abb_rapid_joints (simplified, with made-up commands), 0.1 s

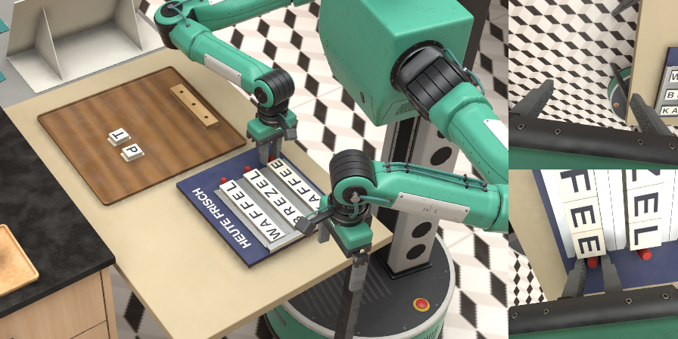R joints 73 14 -89 123 -105 96 7, 351 34 37, 0 1 -100, 98 20 0, 23. L joints 141 84 -123 107 100 -106 23, 453 530 252, -1 0 -100, 0 -100 0, 110. Torso joints 582. Base. Camera 1032 1350 1421, -32 -65 -69, -91 40 4
T_ROB_R: MoveAbsJ [73.5,13.7,-88.7,123.2,-105.1,95.8,6.9], v10, fine, tool0;
T_ROB_R: g_MoveTo 22.9;
T_ROB_L: MoveAbsJ [141.1,84.0,-123.2,106.9,99.7,-106.0,22.6], v10, fine, tool0;
T_ROB_L: g_MoveTo 110.0;
Set_torso [581.5];
Set_base [0.0,0.0,0.0];

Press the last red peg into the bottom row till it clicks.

T_ROB_R: MoveAbsJ [73.4,13.7,-88.8,123.1,-105.1,95.8,6.7], v10, fine, tool0;
T_ROB_R: g_MoveTo 26.5;
Set_base [0.0,0.1,0.0];
